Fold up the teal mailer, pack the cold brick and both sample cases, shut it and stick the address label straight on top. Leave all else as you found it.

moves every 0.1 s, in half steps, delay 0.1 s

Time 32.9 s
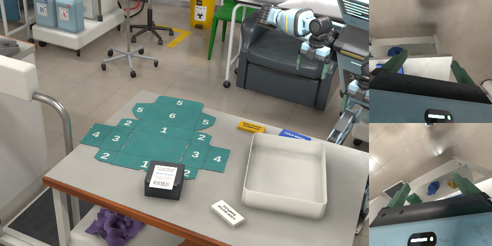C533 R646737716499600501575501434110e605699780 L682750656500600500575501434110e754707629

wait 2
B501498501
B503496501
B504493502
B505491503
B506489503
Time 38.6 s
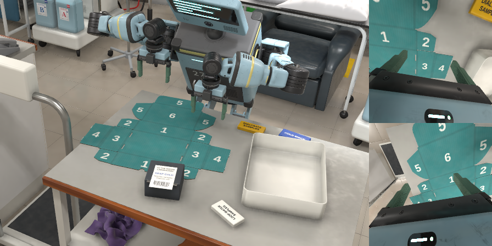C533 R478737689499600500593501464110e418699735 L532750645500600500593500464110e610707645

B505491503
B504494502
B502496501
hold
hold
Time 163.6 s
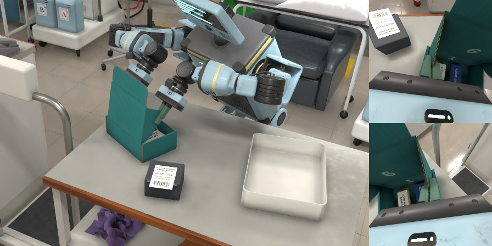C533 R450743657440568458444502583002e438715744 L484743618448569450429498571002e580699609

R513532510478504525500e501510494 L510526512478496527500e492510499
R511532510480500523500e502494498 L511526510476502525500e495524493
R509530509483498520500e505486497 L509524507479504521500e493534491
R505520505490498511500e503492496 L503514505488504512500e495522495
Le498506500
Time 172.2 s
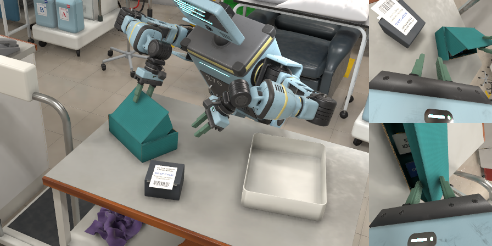C533 R468746654465589470432454443044e448695738 L519735595438578512478468592030e626714604

R507532509483500522500
R505528507485500518500
R503522505490500513500
hold
R500504500500498502500
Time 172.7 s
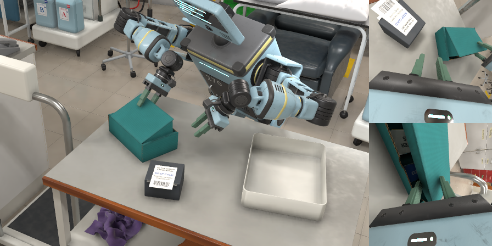C533 R470753656450575457442434452045e448696738 L518735595438578512478469592030e625714604

R500502500
hold
R502502502510500489500e502496502
R507504507524500473500
R511504510536500459507
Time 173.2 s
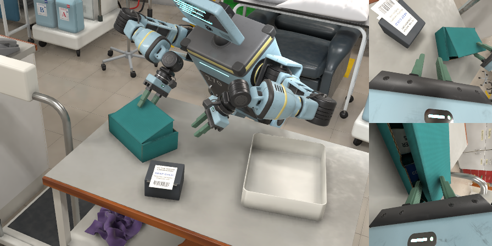C533 R470754656449574457443433452045e448695738 L518735595438578512478469592030e625714604

R514502512542500450500
R516500513542500452517
R514502512536498459500
R513508510527498468509
R513520510517500478500
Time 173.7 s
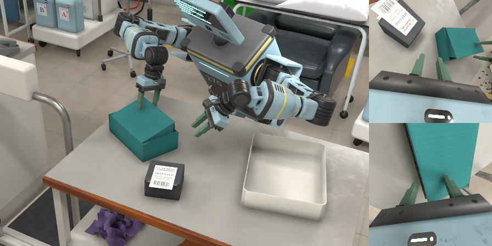C533 R474754660487599489424483437065e447700736 L518735595438578512478469592030e625714604

R507526507510500487504
R504526503507500493500
R500524500505500495500
R500520500
R500514500
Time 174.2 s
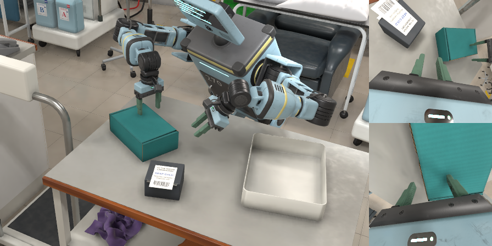C533 R476759661500600500424499436078e446706734 L518735596438578512478469592030e625714604

hold
hold
R498472500 L493508463517480507500
R498438500500494498487 L487512425534462515503
R496430499496472501500e504470515 L484516405546454519500
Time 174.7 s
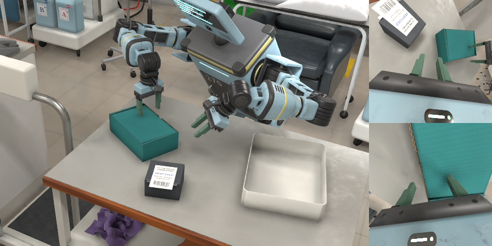C533 R475758661500600500424500436078e446705734 L518735593436576512473463589030e626715604

R493448505489446504481e497478522 L483516396554450520500
R491466507487434506500 L481516394558452521500
R489478506487432506486 L481516394558454521500
R489486506487430508500 L482522392560458521500
R489490506486432510487 L482530400558464521503
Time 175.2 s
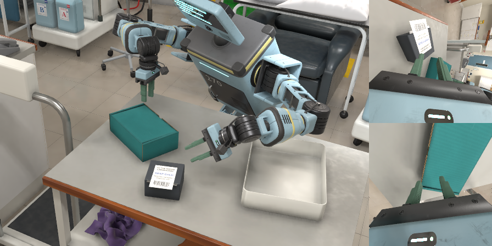C533 R474745662499600490461491408037e445701739 L513740565418556513454422542033e621722602

R491494505486432512500 L486554433540476514500
R491494505488432514486e486508528 L489572468519488507500
R491492507487432516500e488506527 L493550491506496503500
R491490507487434518489e488508527 L498516498
R491494507489440519500e488510525
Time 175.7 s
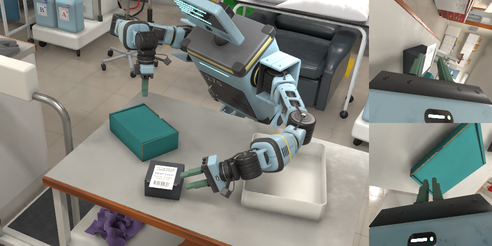C533 R471743664498598479520479404010e440704747 L510753549410542513458409506036e611731600

R493494505492450515500e491508521
R496498501495470509500
hold
R500500500
hold
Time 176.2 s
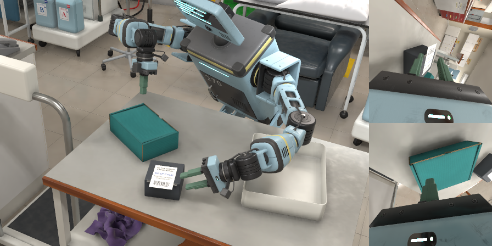C533 R469742665497595470561478424000e438706751 L510753549410542513458409506036e611731600

L496502501
L479514503
L461524502
L455524503e458502496
L459520504500500500497
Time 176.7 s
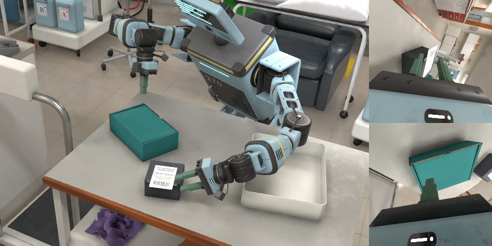C533 R469742665497595470560478424000e439706751 L504757550410542513458409506036e607732600

L465518505
L469518503500500500467
L479510503
hold
hold
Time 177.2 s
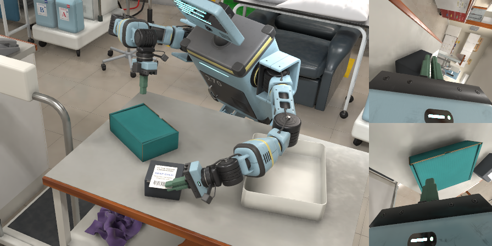C533 R469742665497595470560478423000e439706751 L496760551410541513459409506001e599734600

L502504500500500498500
L502484500
L502460498
L504440499
L502436500
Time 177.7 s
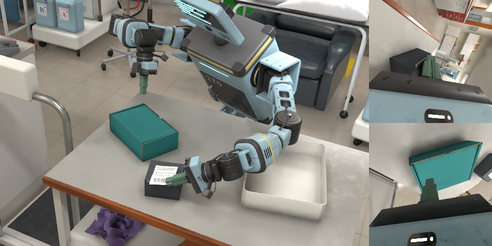C533 R469742665497595470560478423000e438706751 L496756551410542513458409506000e599731600

L497434508
L491436519498504498500
L480454550499512492500
L465474586500520488500
L456490605498524486500
